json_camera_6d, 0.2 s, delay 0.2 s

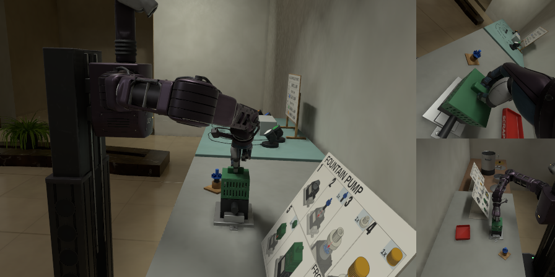R 86 94 1014, -3 97 22, 7 -22 97, 8, tips 13 27 104, 20 47 105, 6 47 105, -8 34 50, -18 33 46. Base. Camera 473, 3 -97 -23
{"arm": {"position": [0.086, 0.094, 1.014], "rotation": [-0.997, -0.041, 0.059, 0.067, -0.222, 0.973], "gripper": 0.008, "thumb": [0.013, 0.027, 0.104], "index": [0.020, 0.047, 0.105], "middle": [0.006, 0.047, 0.105], "ring": [-0.008, 0.034, 0.050], "little": [-0.018, 0.033, 0.046]}, "base": [0.000, 0.000, 0.000]}

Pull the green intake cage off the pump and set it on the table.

{"arm": {"position": [0.085, 0.079, 1.011], "rotation": [-0.997, -0.041, 0.059, 0.067, -0.221, 0.973], "gripper": 0.000, "thumb": [0.018, 0.062, 0.085], "index": [0.016, 0.028, 0.095], "middle": [0.004, 0.030, 0.095], "ring": [-0.008, 0.034, 0.048], "little": [-0.018, 0.033, 0.044]}, "base": [0.000, 0.000, 0.000]}
